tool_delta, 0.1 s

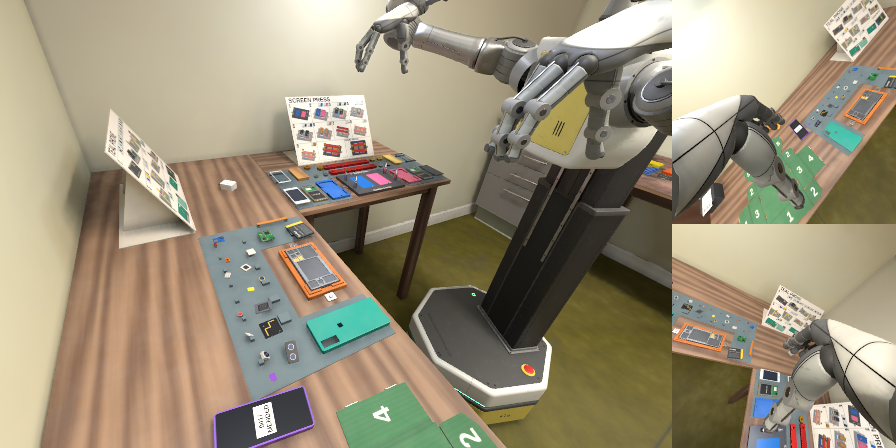R 132 79 902, 0 100 0, -99 0 -16, 104, tips 9 -10 133, 25 112 135, 7 113 135, -11 113 131. L 251 96 347, 0 100 0, 99 0 16, 104, tips 9 10 133, 25 -112 135, 6 -113 135, -11 -113 131. Base. Camera 528, 4 54 84, 100 -7 0

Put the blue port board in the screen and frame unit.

R500499499500500500500 L500502499500500500500 B507498506
